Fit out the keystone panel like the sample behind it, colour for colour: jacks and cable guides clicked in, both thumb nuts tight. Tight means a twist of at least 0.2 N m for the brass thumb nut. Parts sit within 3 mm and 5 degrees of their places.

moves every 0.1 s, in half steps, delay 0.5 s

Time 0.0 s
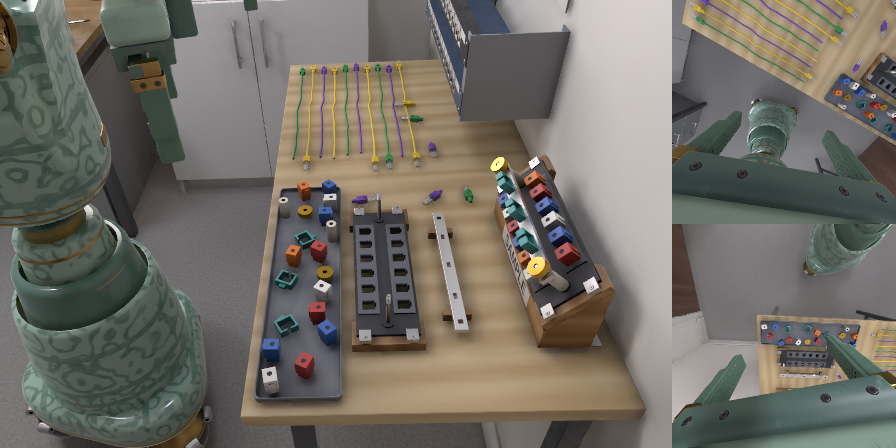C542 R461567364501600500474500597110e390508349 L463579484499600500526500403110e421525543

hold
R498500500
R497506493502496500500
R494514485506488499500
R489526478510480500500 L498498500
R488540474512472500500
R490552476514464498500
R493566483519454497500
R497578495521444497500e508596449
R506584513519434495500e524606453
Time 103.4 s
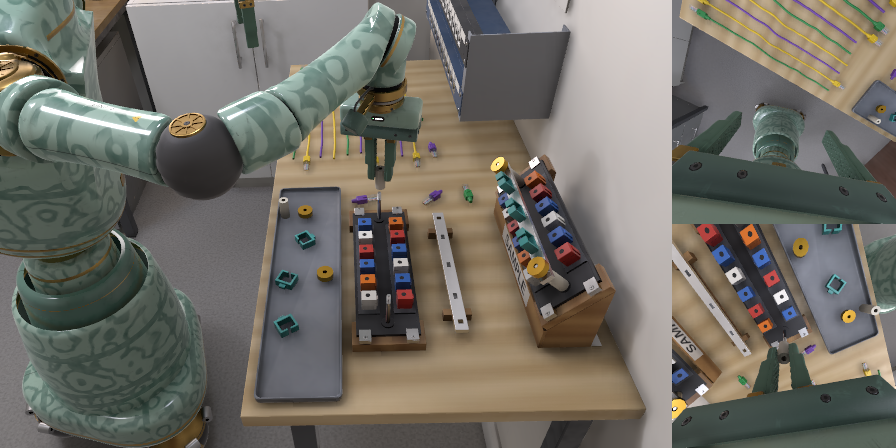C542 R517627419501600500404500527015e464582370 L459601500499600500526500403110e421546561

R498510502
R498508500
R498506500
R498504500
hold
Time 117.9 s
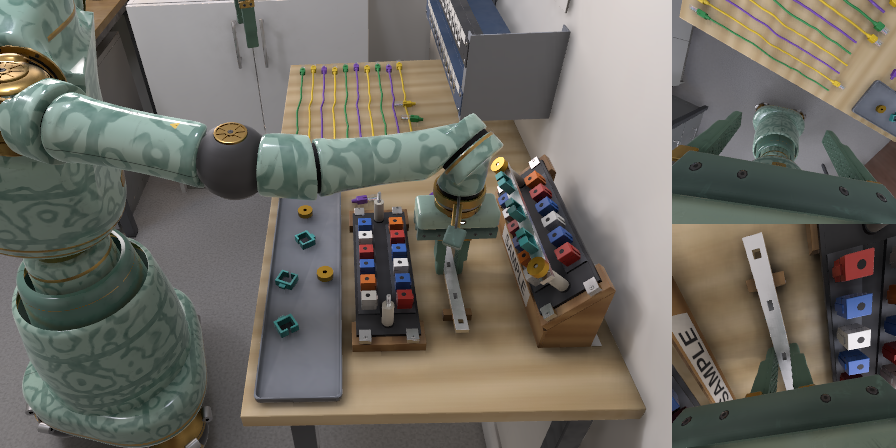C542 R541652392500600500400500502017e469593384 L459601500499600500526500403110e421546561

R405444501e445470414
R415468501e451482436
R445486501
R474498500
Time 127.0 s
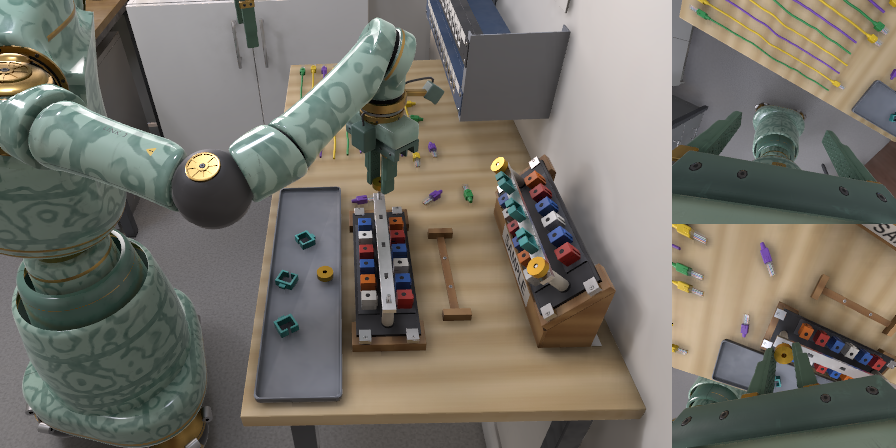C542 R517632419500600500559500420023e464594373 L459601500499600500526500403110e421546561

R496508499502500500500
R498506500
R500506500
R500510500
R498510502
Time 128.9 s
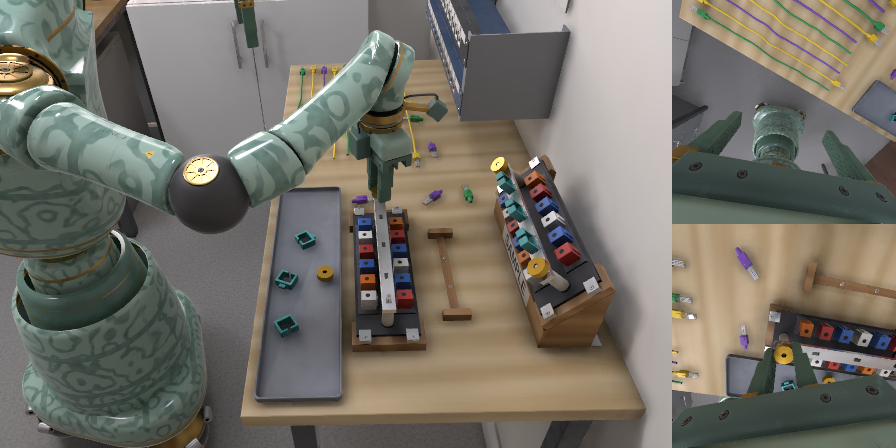C542 R517635419500600501529501404023e464595371 L459601500499600500526500403110e421546561

R498502500498608500500
R498502500500608500500
R498502500500606500500e500476498
R498502500500606500500
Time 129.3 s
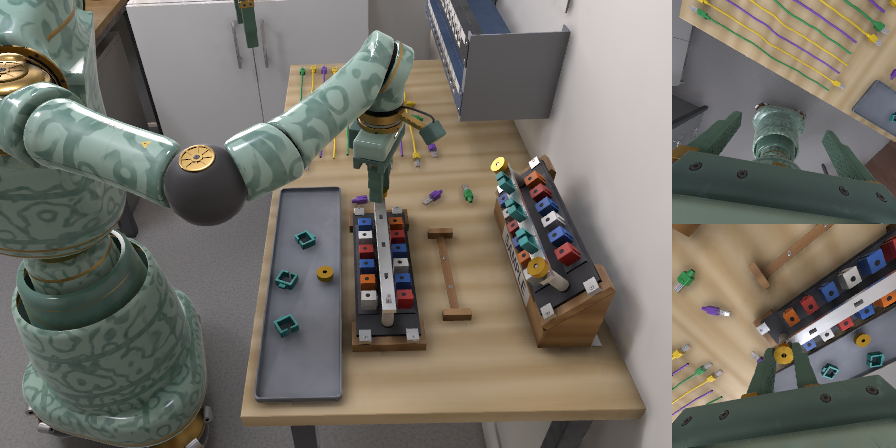C542 R517635419500600501453501412023e464590370 L459601500499600500526500403110e421546561

R498502500500608500500
R498502498500608500500
R498502498500606500500
R498502498500606500500
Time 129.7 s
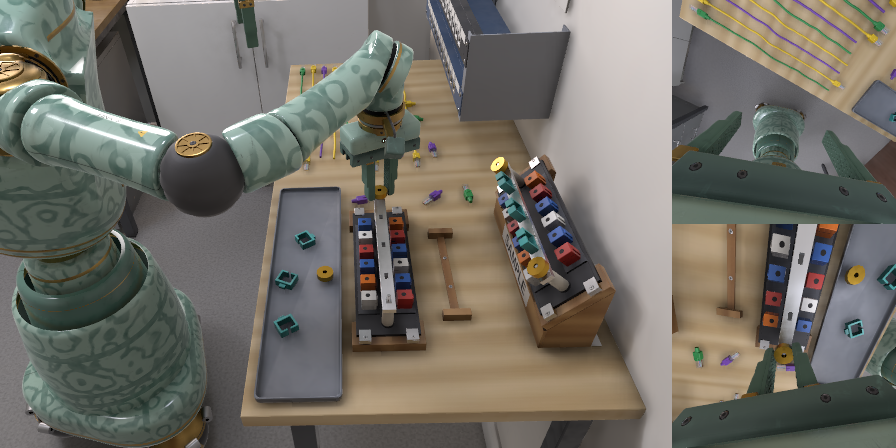C542 R517635419501600501404501472023e463587370 L459601500499600500526500403110e421546561

R500502498500608500500
R500502498500608500500
R500502498500606500500
R498502498500606500500
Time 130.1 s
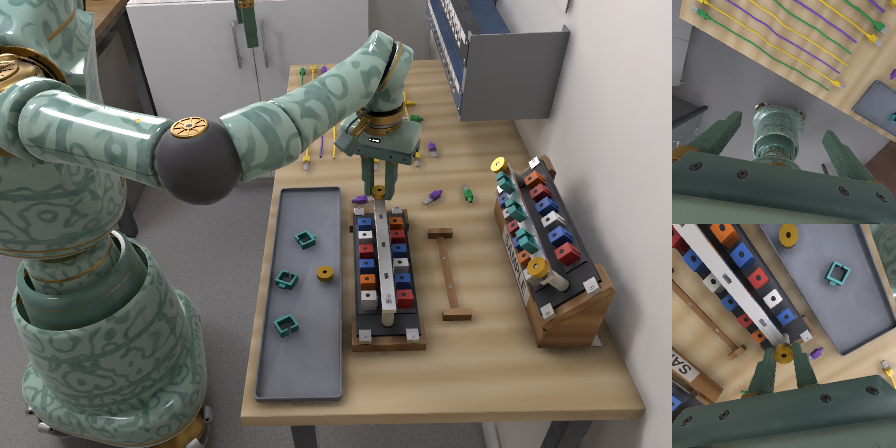C542 R517635419501600501413500549023e463582370 L459601500499600500526500403110e421546561

R498502498500608500500e499476504
R498502498500606500500
R498502498500604500500
R498502498500592500500
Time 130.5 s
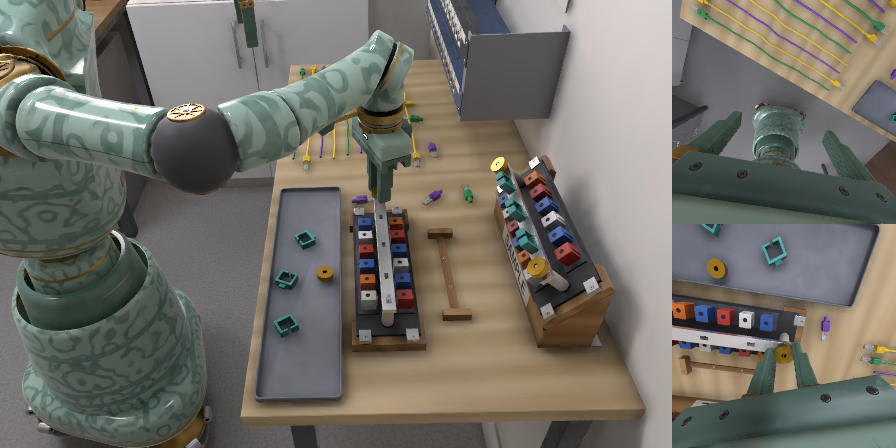C542 R517636419500600501474499597023e463578370 L459601500499600500526500403110e421546561

R498502498500572500500
R499502496500542500500
hold
hold
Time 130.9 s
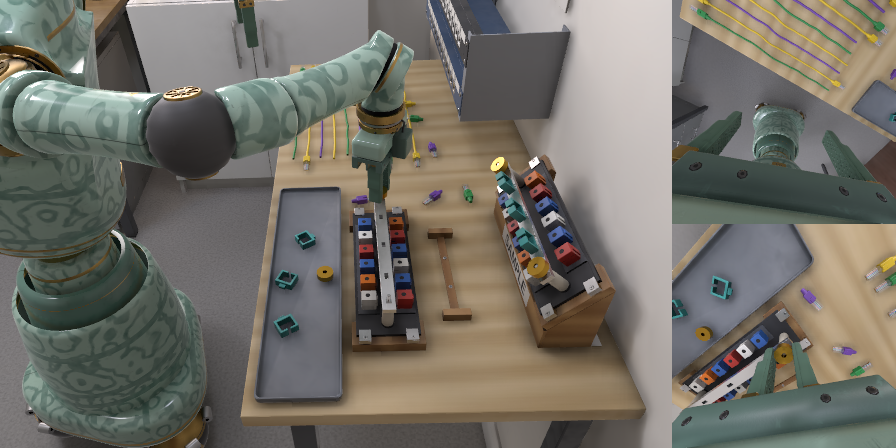C542 R517636419500600501551499586023e463574371 L459601500499600500526500403110e420546561

hold
R500498500500500500500
hold
hold
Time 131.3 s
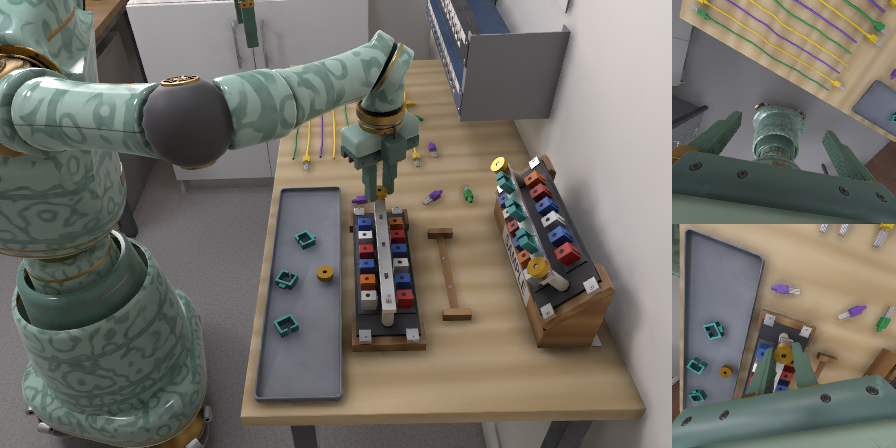C542 R517636419500600501587499549023e463571371 L459601500499600500526500403110e421546561

R498498498
R498498500500500500500
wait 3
R500498500500500500510
R500498500500500500509
hold
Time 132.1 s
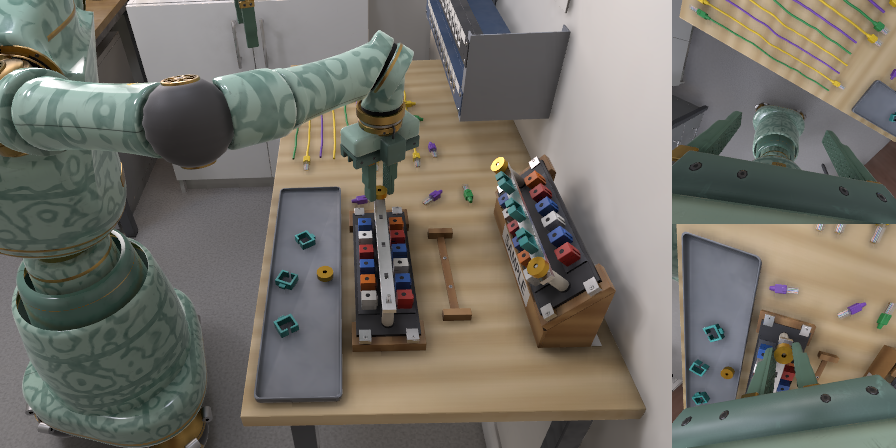C542 R517636419500600501588499547023e463571371 L459601500499600500526500403110e421546561

R498500500
hold
R498500498
R498502498500492500500
R498502498500472500500
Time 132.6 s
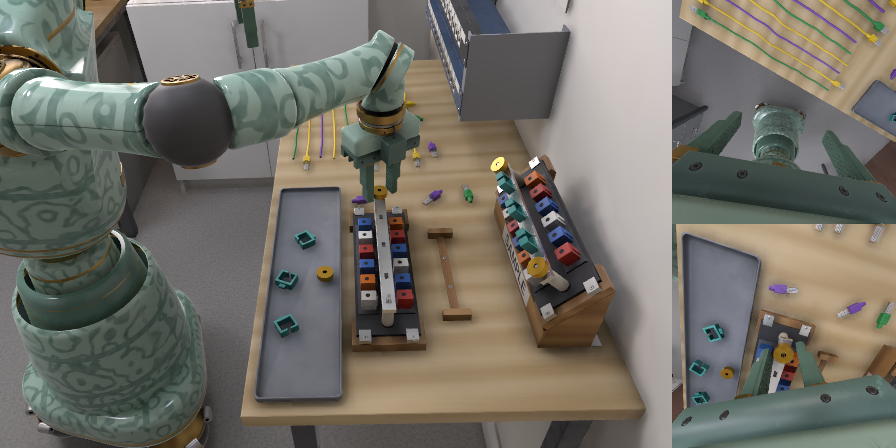C542 R517635419500600501588499547032e463571371 L459601500499600500526500403110e421546561

R498500500500448500500
R500498500500424500500
R500498500500406500500
R498498500500398500500
R498500502500396500500
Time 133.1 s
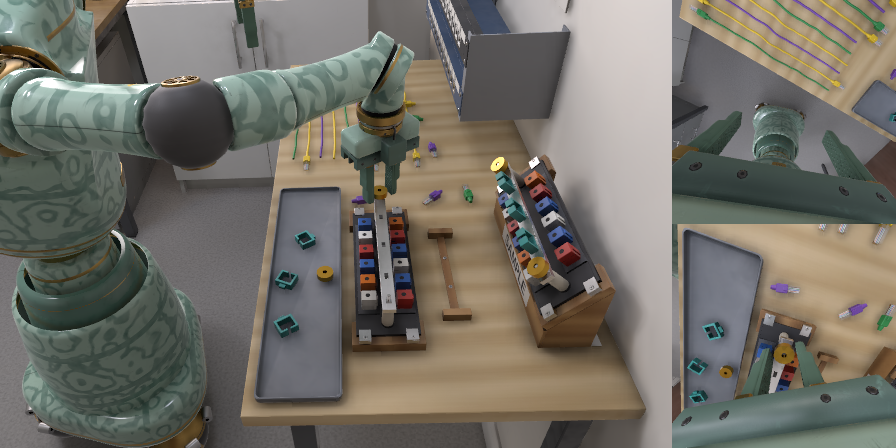C542 R517636419500600501586499552032e463571371 L459601500499600500526500403110e421546561

R500500502500396500500
R500498500500396500500
R498498500500396500500
R498500500500396500500
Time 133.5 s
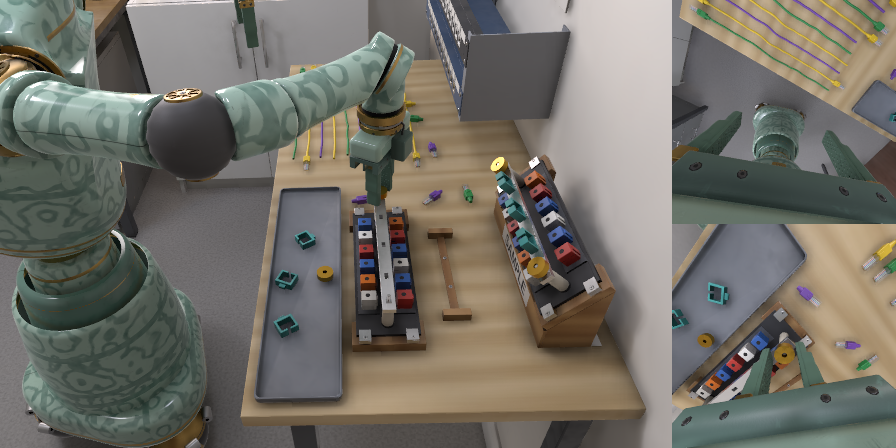C542 R517636419500600501542499591032e463574370 L459601500499600500526500403110e421546561

R498500500500396500500
R500498500500396500500e500510500
R500498500500396500500
R500498502500396500500
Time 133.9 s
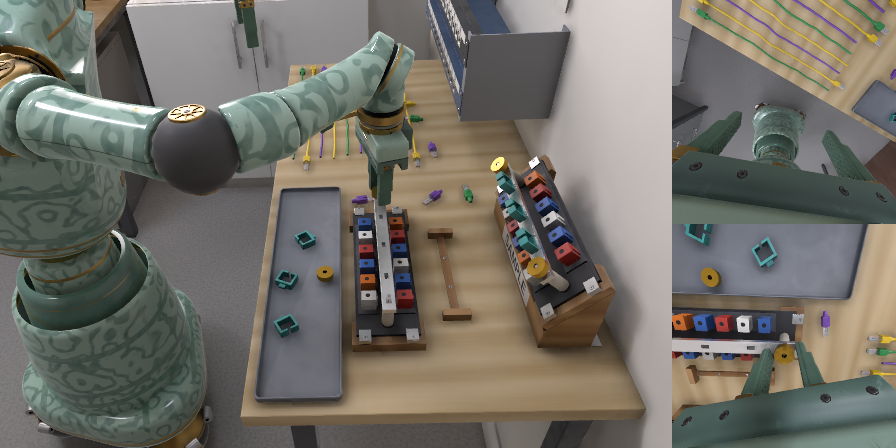C542 R517636419500600501466499594032e463579370 L459601500499600500526500403110e421546561

R498500500500396500500
R498500500500396498500
R498498500500398498500
R498498500500398500500
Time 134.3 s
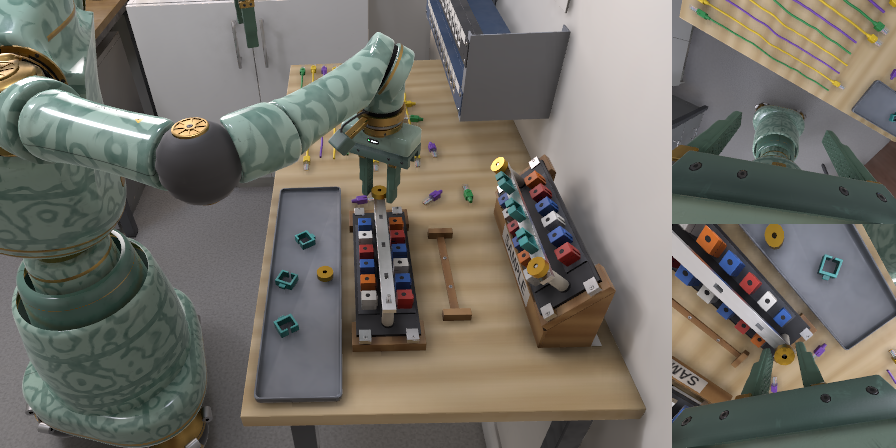C542 R517636419500600501410500543032e463582370 L459601500499600500526500403110e421546561

R500500500500396500500
R500500502500396500500
R500498502500396500500
R498498500500396500500
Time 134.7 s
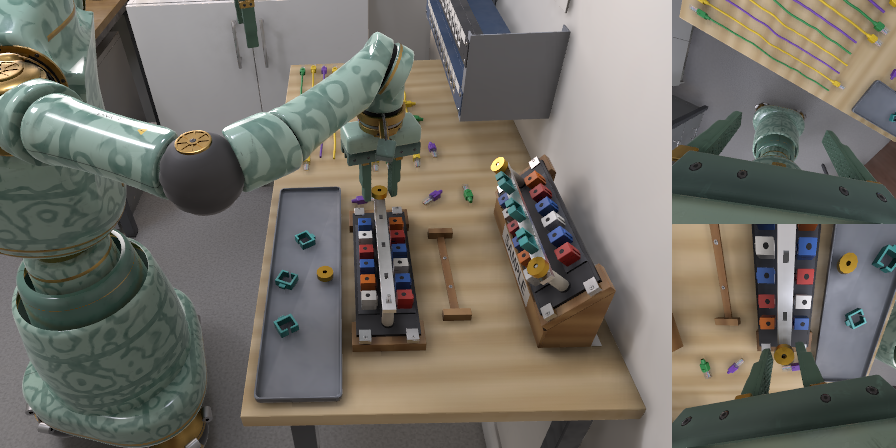C542 R517636419501600501405501468032e463586370 L459601500499600500526500403110e421546561

R498500500500396500500
R498500500500396498500
R500498500500396498500
R500498500500396500500
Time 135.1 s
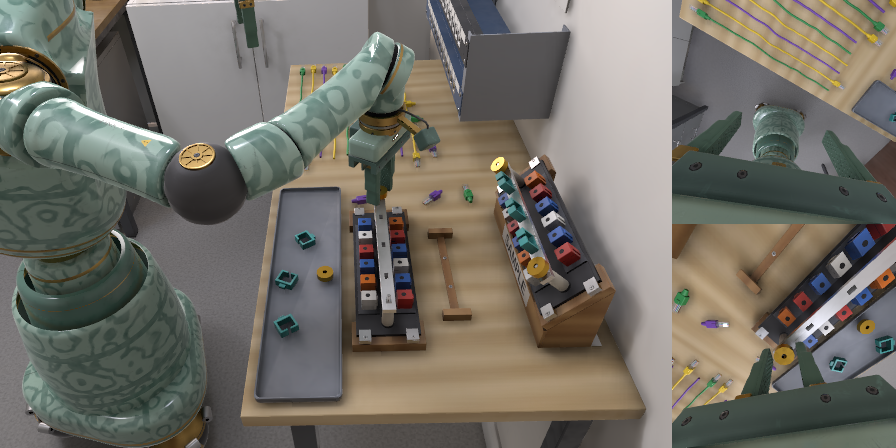C542 R517636419500600501454501411032e464590370 L459601500499600500526500403110e421546561

R498498502500396500500
R498500502500400500500
R498500500500414500500
R500498500500432500500
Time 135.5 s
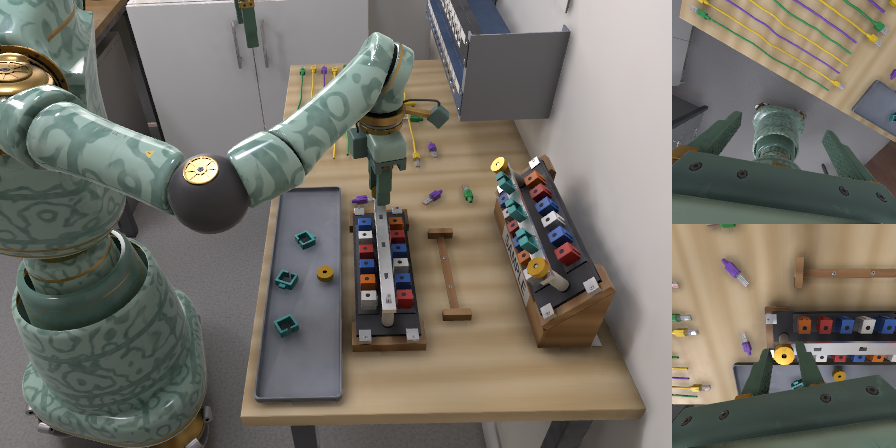C542 R517636419500600501530501404032e464595371 L459601500499600500526500403110e421546561

R500498500500462500500
hold
hold
R498500500500500500468
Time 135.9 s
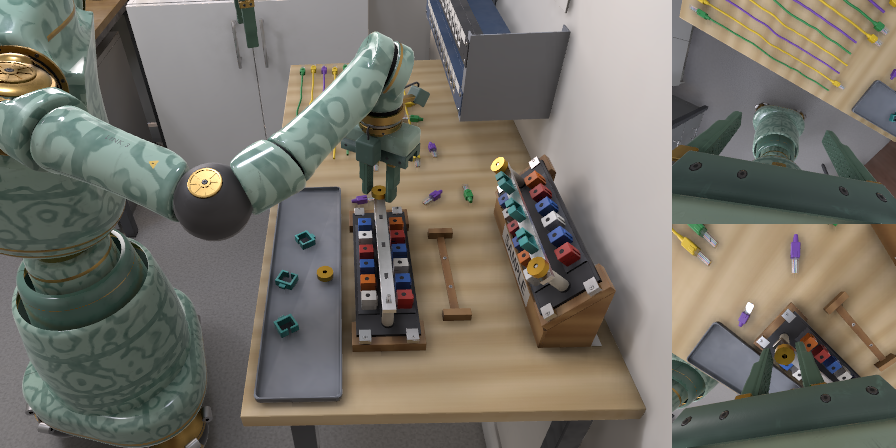C542 R517636419500600501587500450032e464599373 L459601500499600500526500403110e421546561

hold
hold
hold
R500498500500506500500
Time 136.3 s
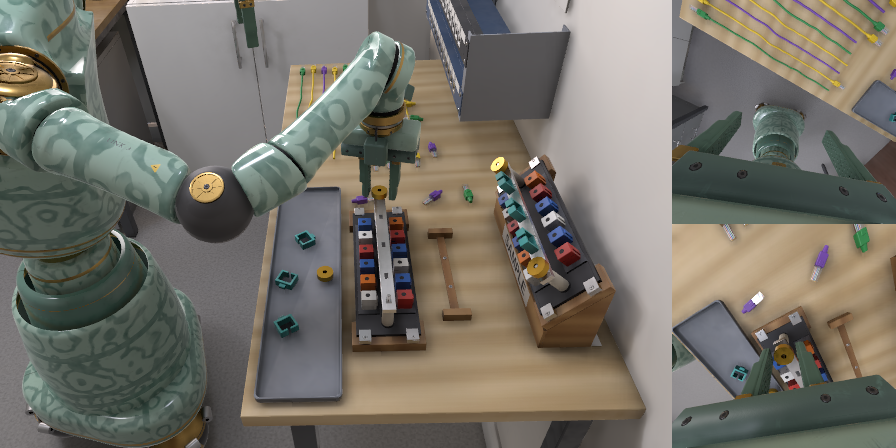C542 R517636419500600501596500472032e464601374 L459601500499600500526500403110e421546561

R498498500500526500500
R498498500500552500500
R498498500500578500500
R498498500500596500500
R498498500500602500500
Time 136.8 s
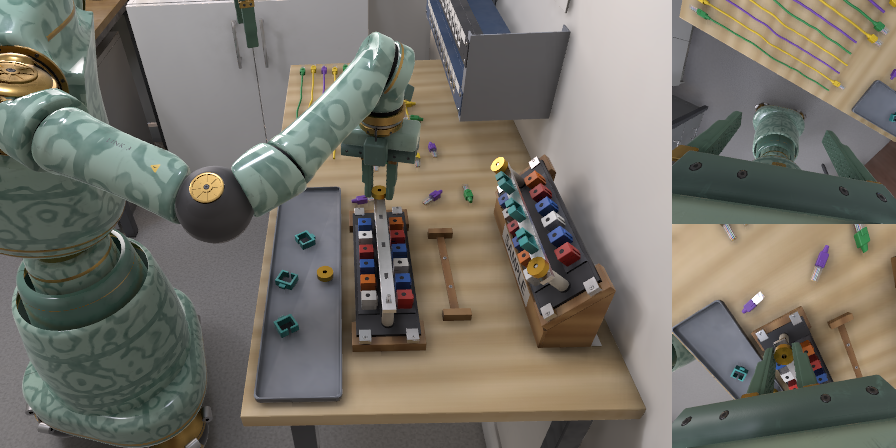C542 R517636419500600501596500473023e464601374 L459601500499600500526500403110e421546561

R498498500500604500500
R498498500500604500500
R498498500500604500500
R498498500500604500500
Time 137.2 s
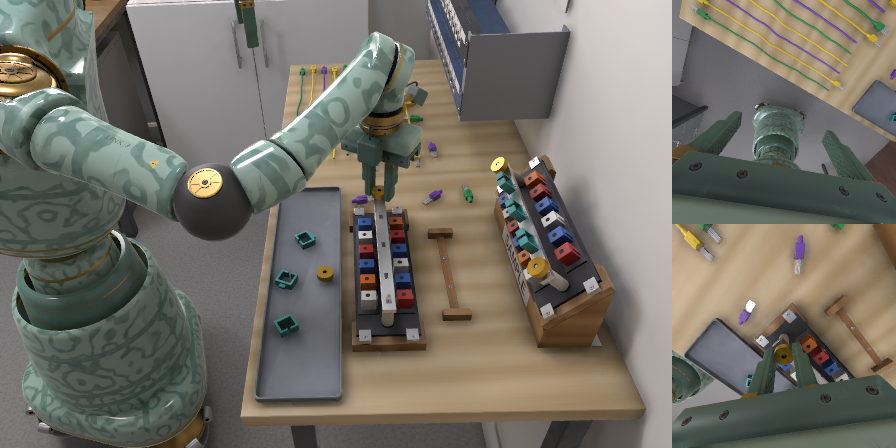C542 R517636419500600501580500440023e464599373 L459601500499600500526500403110e421546561

R498498500500604500500
R498498500500604502500
R498498500500604502500
R498498500500604500500
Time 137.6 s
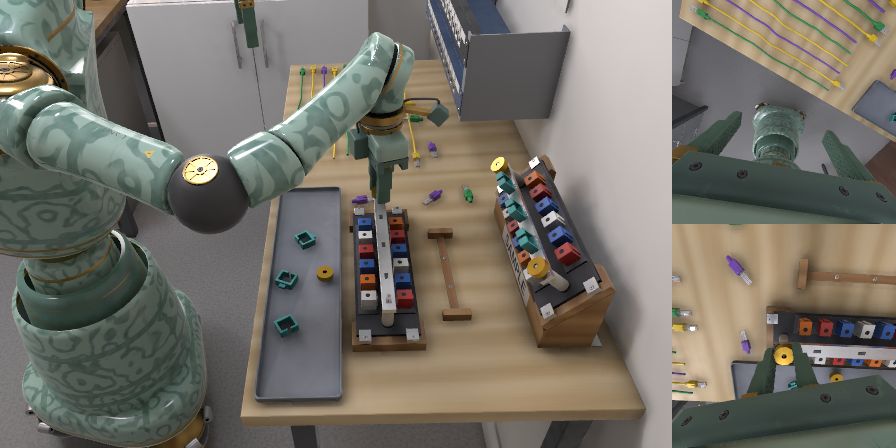C542 R517636419501600501516501401023e463594371 L459601500499600500526500403110e421546561

R498498500500604500500
R498498500500604500500
R498498500500604500500
R498498500500604500500
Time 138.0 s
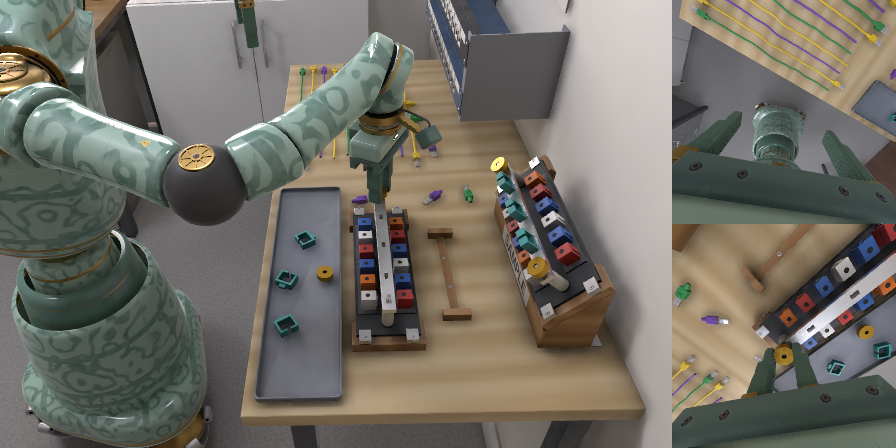C542 R517636419500600501443501418023e463590370 L459601500499600500526500403110e421546561

R498498500500604500500
R500498500500604500500
R500498500500604500500e500474502
R500498500500604500500
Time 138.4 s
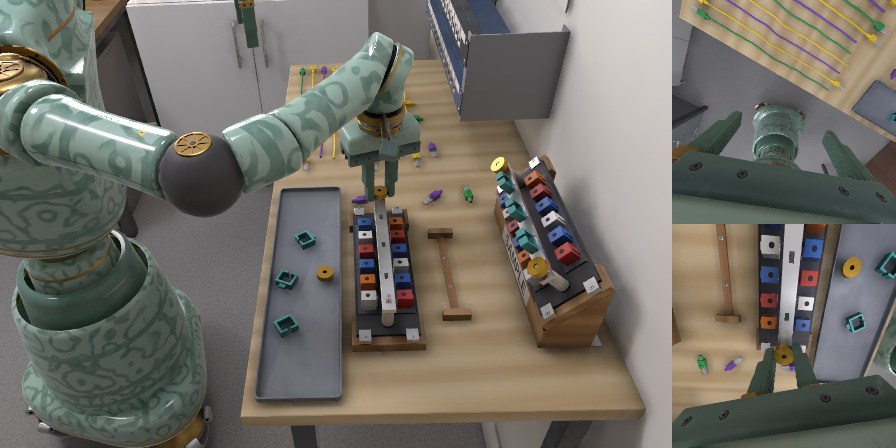C542 R517636419501600501402501481023e463586370 L459601500499600500526500403110e421546561

R500498500500604500500
R500498500500604500500
R500498498500604500500
R500498498500604500500
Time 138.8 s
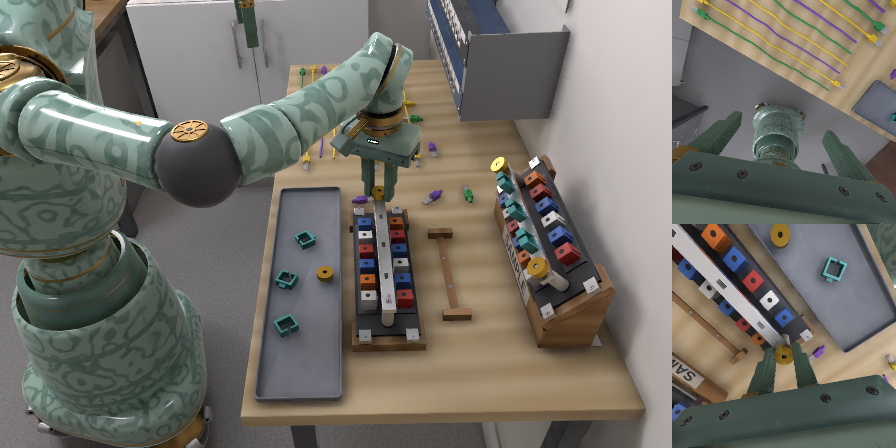C542 R517636419501600501417500555023e463583369 L459601500499600500526500403110e421546561

R500498498500604500500
R500498498500604500500
R500498498500600500500
R500498498500588500500
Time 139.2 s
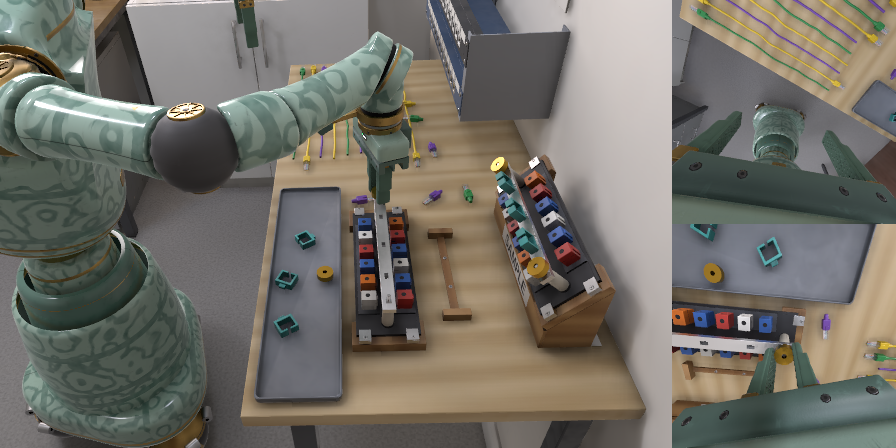C542 R517636419500600500479500598023e463578370 L459601500499600500526500403110e420546561

R500498498500568500500
R501498496500538500500
hold
hold
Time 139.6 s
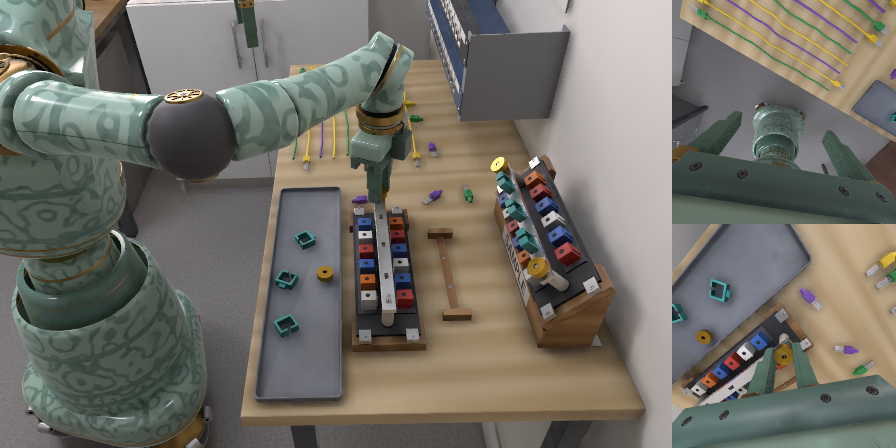C542 R517636419500600501553499585023e463574371 L459601500499600500526500403110e420546561

R498498500500500500500
hold
hold
hold
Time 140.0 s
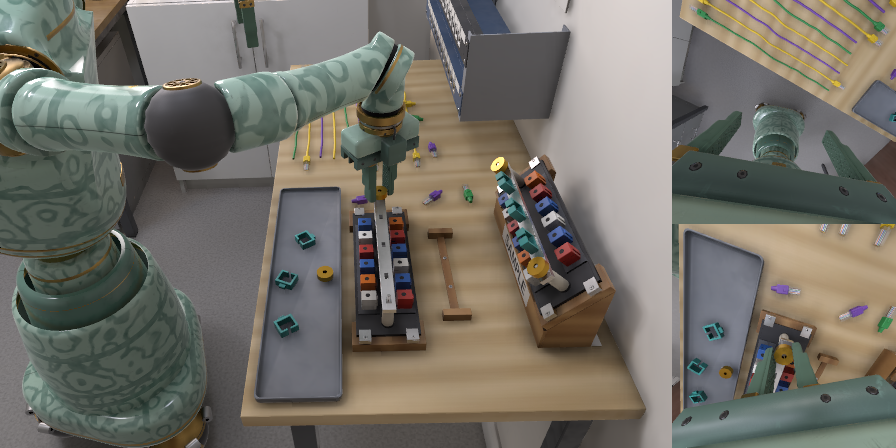C542 R517636420500600501587500549023e463572371 L459601500499600500526500403110e420546561

hold
R498498498500500500510
R498498498500500500509
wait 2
R500500500500488500500
R500500500500466500500
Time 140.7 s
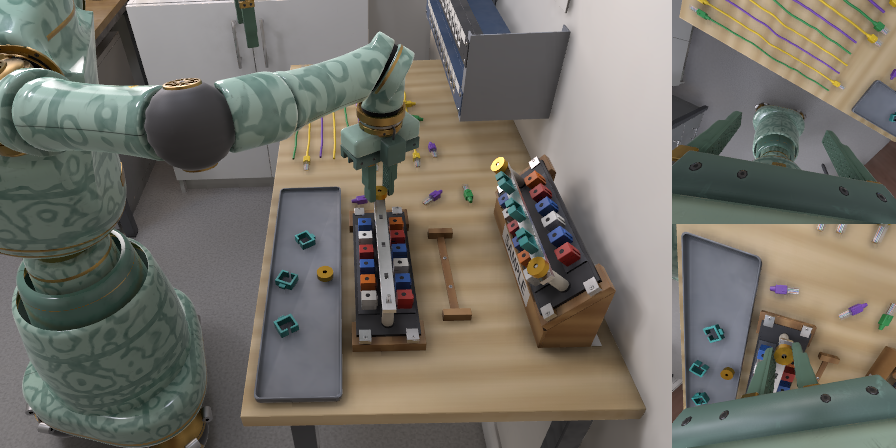C542 R517636420500600501588500548023e463572371 L459601500499600500526500403110e421546561

R498500498500440498500
R498500498500416498500
R500498500500402500500
R500498500500396500500
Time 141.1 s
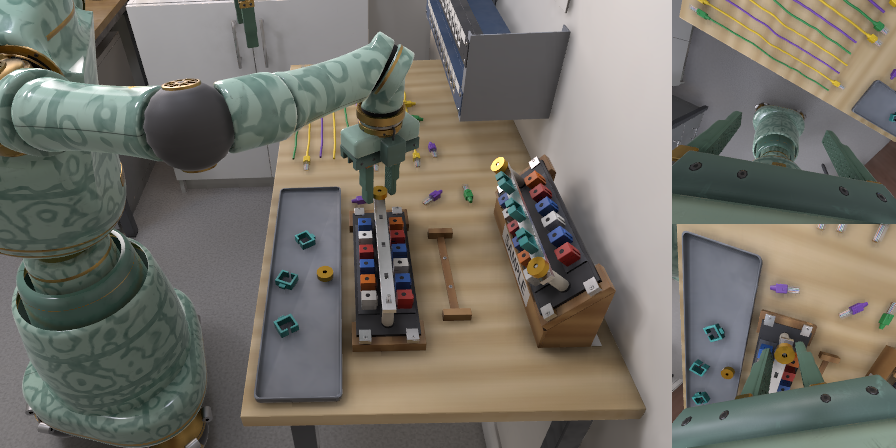C542 R517636419500600501588500547032e463572371 L459601500499600500525500403110e421546561

R498498502500396500500
R498500500500396500500
R500500500500396500500
R500500500500396500500
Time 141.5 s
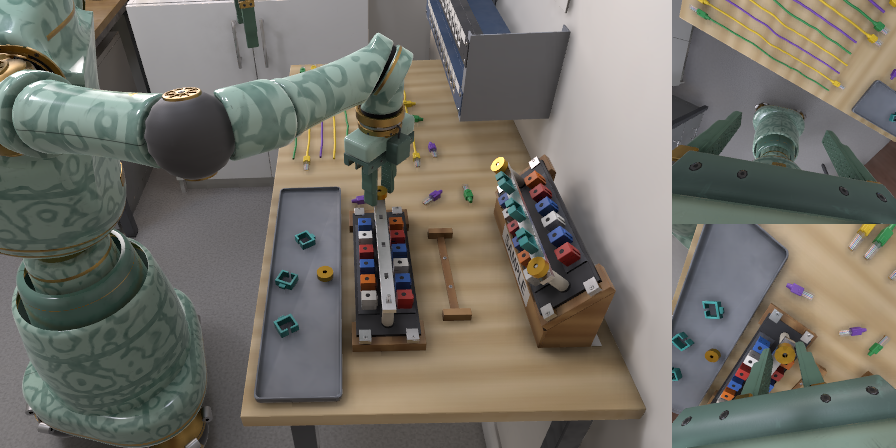C542 R517636419501600501561499579032e463575370 L459601500499600500526500403110e421546561

R498498500500396500500
R498498500500396500500
R498498500500396500500e500510500
R500500500498396500500
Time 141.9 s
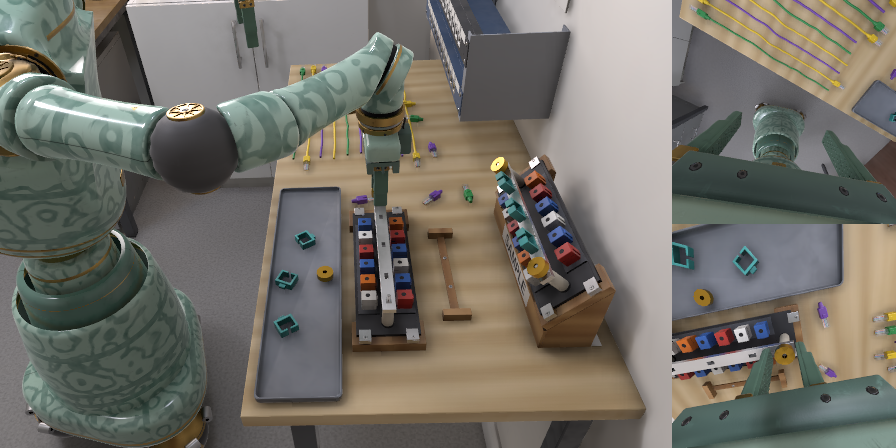C542 R517636419500600501489499599032e463579370 L459601500499600500526500403110e420546561

R500498502500396498500
R498500502500396500500
R498498500500398500500
R500498500500398500500
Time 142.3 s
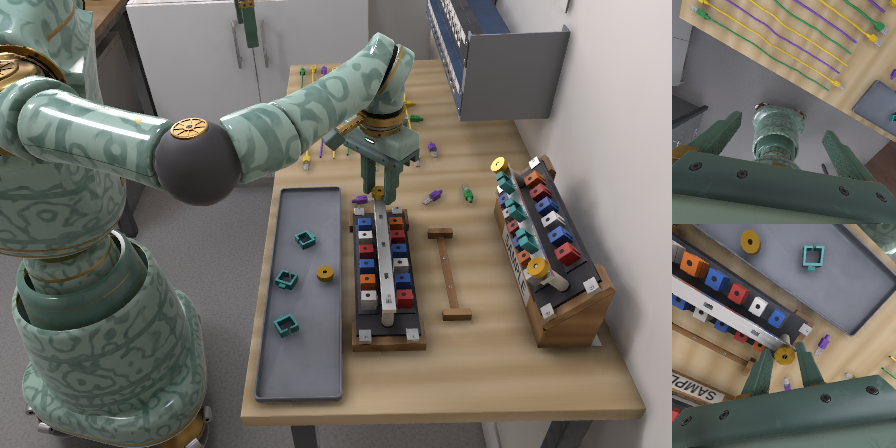C542 R517636419500600501422499563032e463583370 L459601500499600500526500403110e420546561

R498500500500396500500
R498500500500396500500
R500498502500396498500
R500498502500396498500
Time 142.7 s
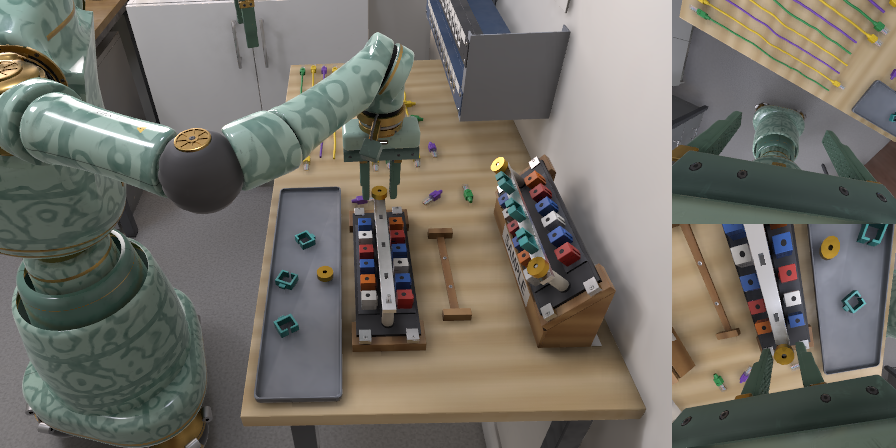C542 R517636419500600501400500491032e463586370 L459601500499600500526500403110e421546561

R498498500500396500500
R498498500500396500500
R500500500500396500500
R500500500500396500500
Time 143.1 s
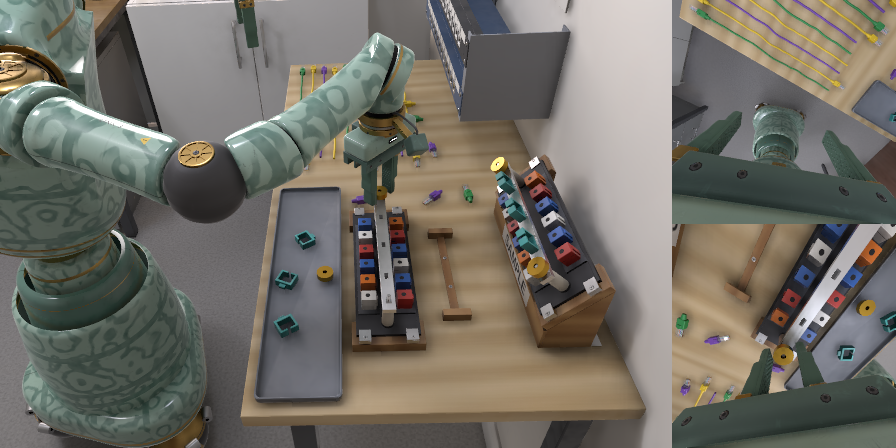C542 R517636419500600501435500424032e463590370 L459601500499600500526500403110e420546561

R498498500500396500500
R498498500500396500500
R498500500500404500500
R500500500500418500500
